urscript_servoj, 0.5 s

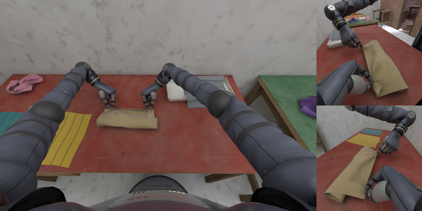R joints 64 1 -73 36 108 -80 -50, 522 52 835, -51 1 -86, 6 100 -3, 0, tips 15 37 124, 17 49 125, 6 45 63, -10 43 56, -22 41 51. L joints 58 26 -46 34 90 -106 -75, 528 269 835, -52 1 -86, -3 100 3, 0, tips 15 -43 124, 16 -57 125, 7 -45 63, -10 -43 56, -22 -41 51. Torso joints 705. Base. Head 0 54. Camera 123 0 1408, 58 0 -81, 0 -100 0
servoj([1.1190, 0.0149, -1.2659, 0.6348, 1.8783, -1.4029, -0.8793]) # right
rq_move(255) # right
set_thumb([0.015, 0.037, 0.124]) # right
set_index([0.017, 0.049, 0.125]) # right
set_middle([0.006, 0.045, 0.063]) # right
set_ring([-0.010, 0.043, 0.056]) # right
set_little([-0.022, 0.041, 0.051]) # right
servoj([1.0153, 0.4550, -0.8081, 0.5948, 1.5702, -1.8552, -1.3026]) # left
rq_move(255) # left
set_thumb([0.015, -0.043, 0.124]) # left
set_index([0.016, -0.057, 0.125]) # left
set_middle([0.007, -0.045, 0.063]) # left
set_ring([-0.010, -0.043, 0.056]) # left
set_little([-0.022, -0.041, 0.051]) # left
set_torso([0.705])
set_base([0.000, 0.000, 0.0000])
set_head([0.0006, 0.9485])

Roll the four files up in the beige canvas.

servoj([1.1189, 0.0249, -1.2656, 0.6469, 1.8740, -1.3986, -0.8813]) # right
set_thumb([0.017, 0.056, 0.116]) # right
set_index([0.020, 0.033, 0.117]) # right
set_middle([0.006, 0.044, 0.067]) # right
set_ring([-0.010, 0.041, 0.058]) # right
set_little([-0.021, 0.041, 0.051]) # right
servoj([1.0234, 0.4518, -0.8065, 0.5699, 1.5687, -1.8537, -1.3280]) # left
rq_move(253) # left
set_thumb([0.018, -0.059, 0.116]) # left
set_index([0.020, -0.039, 0.117]) # left
set_middle([0.007, -0.045, 0.065]) # left
set_ring([-0.010, -0.042, 0.058]) # left
set_little([-0.021, -0.041, 0.051]) # left
set_base([0.000, 0.000, 0.0001])
set_head([-0.0013, 0.9478])
